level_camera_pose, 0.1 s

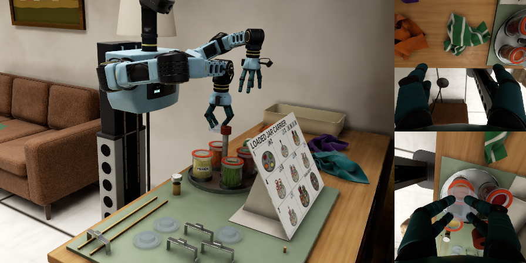R 99 409 1361, 0 100 0, 95 1 -32, 14, tips 19 -16 129, 19 14 129, -19 19 130, -19 -21 130. L 246 302 1586, 0 100 0, -52 0 -86, 112, tips 19 66 131, 19 -66 131, -19 -66 131, -19 66 131. Base. Camera 611, 1 31 95, 100 -3 0
R525602590500600500595501468014t500500500i500500500m500500500r500500500 L561576647500600500448500414112t500500500i500500500m500500500r500500500 B500500500

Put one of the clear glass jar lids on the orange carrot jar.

R525612591500600501595500469000t499509496i500483492m500475488r500527488
